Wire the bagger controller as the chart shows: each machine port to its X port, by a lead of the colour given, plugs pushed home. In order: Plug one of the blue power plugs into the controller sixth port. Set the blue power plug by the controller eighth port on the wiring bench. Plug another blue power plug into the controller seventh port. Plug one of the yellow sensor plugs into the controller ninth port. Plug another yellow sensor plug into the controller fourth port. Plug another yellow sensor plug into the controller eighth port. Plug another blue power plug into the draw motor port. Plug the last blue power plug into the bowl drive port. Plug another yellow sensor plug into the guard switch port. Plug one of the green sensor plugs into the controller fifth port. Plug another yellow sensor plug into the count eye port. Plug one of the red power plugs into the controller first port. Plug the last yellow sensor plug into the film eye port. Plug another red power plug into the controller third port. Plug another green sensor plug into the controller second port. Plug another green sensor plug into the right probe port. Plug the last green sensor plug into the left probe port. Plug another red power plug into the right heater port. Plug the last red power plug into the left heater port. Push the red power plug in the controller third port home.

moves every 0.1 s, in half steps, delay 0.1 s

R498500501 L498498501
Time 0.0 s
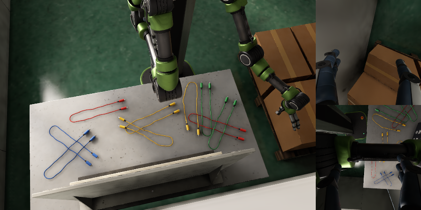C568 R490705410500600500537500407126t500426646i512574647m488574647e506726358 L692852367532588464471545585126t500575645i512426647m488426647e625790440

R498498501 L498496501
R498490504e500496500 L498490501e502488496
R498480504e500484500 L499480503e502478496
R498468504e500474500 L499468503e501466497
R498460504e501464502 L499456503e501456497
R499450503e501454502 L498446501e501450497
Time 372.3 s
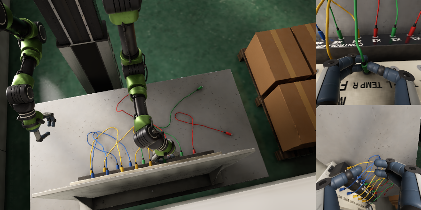C568 R374774327525597495515501599024t500479629i512520631m488520630e352735430 L506789296505596474600496507001t500505623i512490630m488484631e469746392

L503504493500500500500
hold
hold
hold
hold
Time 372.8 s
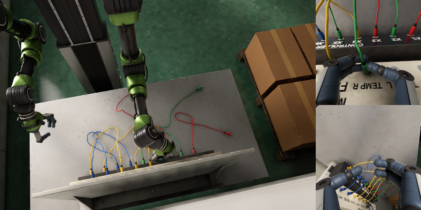C568 R375775326525597496515501599024t500479629i512520631m488520630e352735430 L506789296505596474600496506001t500505623i512490630m488484631e469747393

hold
L503500498500496500500
L501500502
L502500503
hold
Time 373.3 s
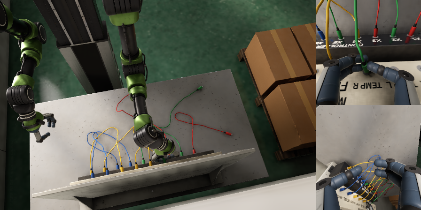C568 R375775326525597496515501599024t500479629i512520631m488520630e352735430 L506789296506596473600496507001t500505624i512491631m488484631e469747393

hold
hold
L501500502503500501500
L503500498506502501500
L505498494508506502500
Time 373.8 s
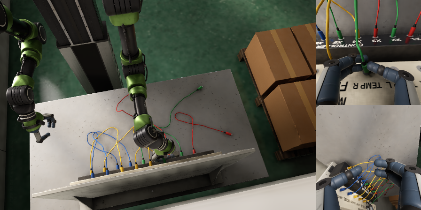C568 R375775326525597496515501599024t500479629i512520631m488520630e352735430 L506789296506596474600496507001t500505624i512491631m488484631e469747394

L509496492510508500500
L510494490513512501500
L512492492516514501500
L512492492517514500500
L512492492516514501500
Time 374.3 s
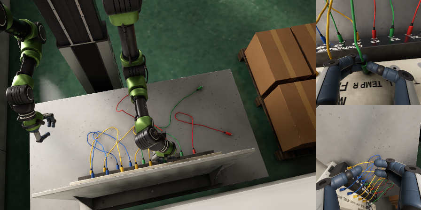C568 R374775327525597495515501599024t500479629i512520631m488520630e351735430 L506788296503598481600496499001t500504623i512490631m488483631e469746390

hold
L508494494
L508496494502500499500
hold
L507496495
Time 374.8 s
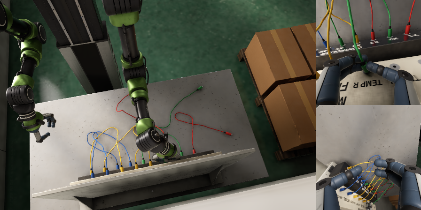C568 R375775326525597496515501599024t500479629i512520631m488520630e351735430 L507788296503599487600497494000t500504623i512490631m488483632e470746388

hold
hold
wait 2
L508494497
L509492496
L512488497
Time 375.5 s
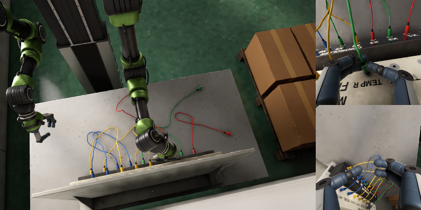C568 R375775326525597496515501599024t500479629i512520631m488520630e352735430 L507787296503599487600496494000t500504623i512490631m488483632e470746388

L513488494
L514488488
L514490485i500514491m500523488
L515492483
L514492478
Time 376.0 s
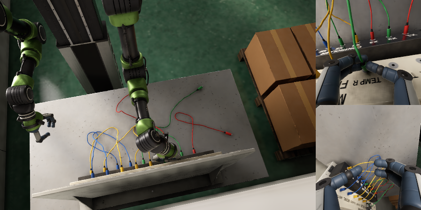C568 R374775326525597495515501599024t500479629i512520631m488520630e351735430 L507787296503599488600496493000t500503624i512490631m488482633e470746387

L515492475
L517492471
L517494469
hold
L504506495500500500500
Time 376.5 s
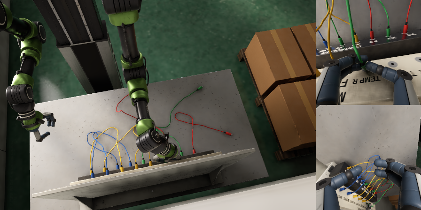C568 R374774327526597495515501599024t500479629i512520631m488520630e351735430 L508785295503599487600496493000t500502623i512494628m488481634e471745386

hold
Lt500491495i500507496m500525486
hold
hold
hold
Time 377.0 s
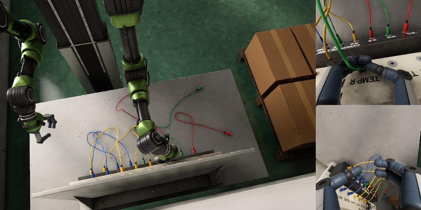C568 R375775326525597496515500599024t500479629i512520631m488520630e352735430 L508787295503599488600496494000t500503623i512498627m488482635e471745386

hold
hold
Lt500493497i500504497m500522488
Lt500494498i500503498m500520489
L499498503t500493497i500504497m500521488
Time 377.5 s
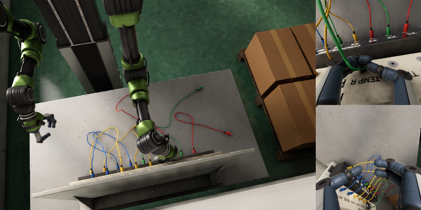C568 R375775326525597496515501599024t500479629i512520631m488520630e352735430 L508787295503599488600496493000t500503624i512498627m488482635e471745386

L499498506t500491495i500506496m500523486
L499496516t500490494i500506495
L498494526t500492495i500505496m500522487
L498492540t500493497i500504497m500521488
L501488555
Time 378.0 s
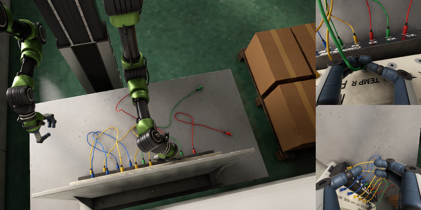C568 R375775326525597496515501599024t500479629i512520631m488520630e352735430 L508786297503599488600496493000t500503624i512498628m488482635e470746388

L508486572500498500500
L517484588498494501500
L530482603494482502500
L544482613489470502500
L555482615486462500500
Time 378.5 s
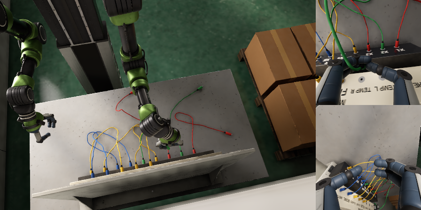C568 R375775326525597496515501599024t500479629i512520631m488520630e352735430 L511784313503599486600497499000t500503624i512497628m488482635e468747400

L563486610484458499500t500492495i500505496m500522487
L570494605484456499500t500490494i500506495m500523486
L573504600485454496500t500489492i500508494m500525484
L578514597485454496500
L579524591484454494500
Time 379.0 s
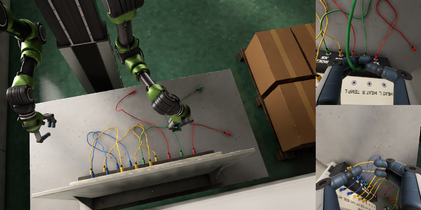C568 R375775326525597496515501599024t500479629i512520631m488520630e352735430 L525782335509597476596499529000t500503623i512498627m488482635e461747415

L583532586485454493500t500489493
L584540583484454491500
L586544579486454490500
L585552575486454490500
L583560572488454489500
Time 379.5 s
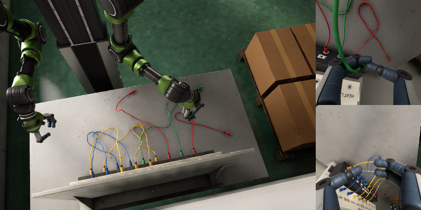C568 R375775326525597496515501599024t500479629i512520631m488520630e352735430 L543789352522593470581500559000t500503623i512499627m488483635e454746417

L582568567489458488500
L577580563490466490500
L573588557494478492500
L559588547497488495500
L544580535
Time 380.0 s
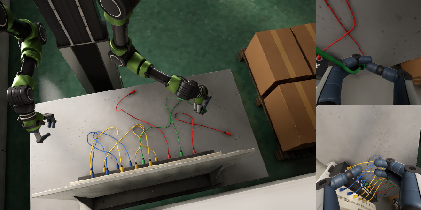C568 R375775326525597496515501599024t500479629i512520631m488520630e352735430 L560805366535589470564500577000t500503623i512499627m488483635e455746413

L530568523
L520556515
L514544510
L508532504t500491495i500505496m500523486
L502520503t500493497i500503498m500521488
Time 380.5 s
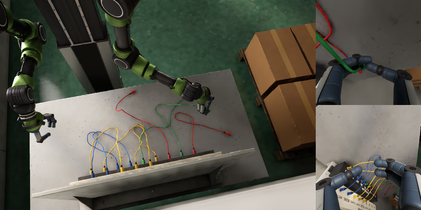C568 R375775326525597496515501599024t500479629i512520631m488520630e352735430 L566818370536589471563500577000t500503623i512499627m488483635e459747409

hold
hold
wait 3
Lt500495498i500502498m500519489
L500504500t500496499i500501499m500517490
L500508500t500498500i500500499m500516491
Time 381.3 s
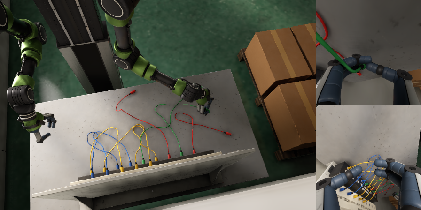C568 R375775326525597496515501599024t500479629i512520631m488520630e352735430 L566820370536589471563500577000t500503624i512498628m488483635e460747409

L498512501t500498501i500499500m500515492
L497514502t500499501i500499500m500514492
L495514503i500499500m500513493
L493512505t500499501m500513493
L493510507
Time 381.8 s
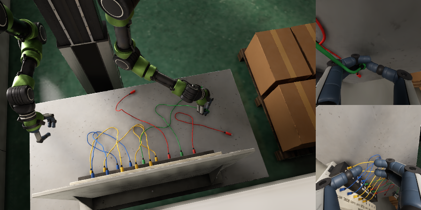C568 R375775326525597496515501599024t500479629i512520631m488520630e352735430 L566822370536589471563500577000t500504625i512496629m488483635e460747409

L493510507t500500501
L493510507
L492510506
hold
L497504502i500499500
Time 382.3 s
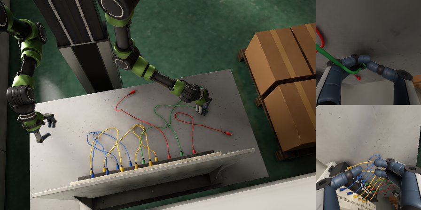C568 R375775326525597496515501599024t500479629i512520631m488520630e352735430 L564824371536589471563500577000t500505626i512496629m488484635e459747409

hold
hold
hold
Lm500511494
Lm500505497
Lt500501500m500499500
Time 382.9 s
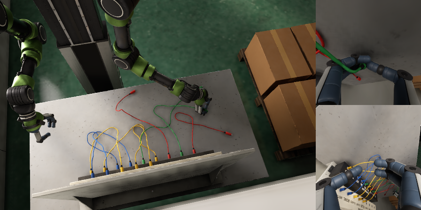C568 R375775326525597496515501599024t500479629i512520631m488520630e352735430 L564825372536589471563500577000t500505626i512496629m488484635e459747409

Lt500502500i500498500m500498500
Lt500504500i500497500m500498499
Lt500505500i500495500m500497499
Lt500511502i500487501m500493498
Lt500519503i500479501m500488497
